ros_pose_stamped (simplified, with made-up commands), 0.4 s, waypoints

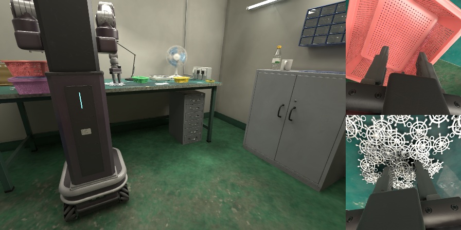R 417 -267 776, -9 -4 -100, 46 -89 0, 41. L 326 245 1014, -1 0 -100, 19 -98 0, 50. Base. Camera -1108 -65 963, 84 -43 -32, -45 -89 2
right_pose: {position: {x: 0.4167, y: -0.2675, z: 0.7757}, orientation: {x: 0.971, y: 0.235, z: -0.047, w: 0.010}}
right_gripper: {position: 0.0410}
left_pose: {position: {x: 0.3263, y: 0.2446, z: 1.0139}, orientation: {x: 0.995, y: 0.096, z: -0.003, w: 0.000}}
left_gripper: {position: 0.0504}
base: {forward: 0.0000, left: 0.0000, turn_left: 0.000}

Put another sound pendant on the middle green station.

right_pose: {position: {x: 0.4165, y: -0.2679, z: 0.7720}, orientation: {x: 0.971, y: 0.235, z: -0.046, w: 0.010}}
left_pose: {position: {x: 0.3262, y: 0.2447, z: 1.0139}, orientation: {x: 0.995, y: 0.096, z: -0.003, w: 0.000}}
base: {forward: -0.0001, left: -0.0002, turn_left: 0.000}
